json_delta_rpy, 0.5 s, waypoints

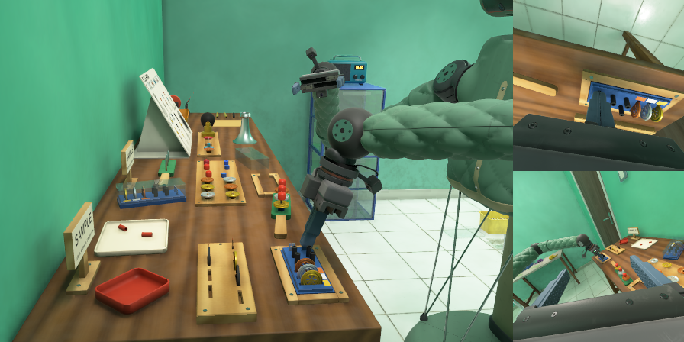R 595 -91 260, 38 92 -7, 90 -39 -19, 110. L 741 397 35, 33 -2 -94, 5 100 0, 0. Base. Camera 962 1151 383, -16 -95 -27, -99 16 2

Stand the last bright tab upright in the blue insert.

{"right": {"position": {"x": -0.2, "y": -0.7, "z": 0.3}}, "left": {"position": {"x": 0.1, "y": 0.2, "z": -0.4}, "rotation": {"roll": 0.6, "pitch": 0.3, "yaw": 0.5}, "grip": 0.12}, "base": {"forward": -0.5, "left": -0.3, "turn_left": 0.0}}
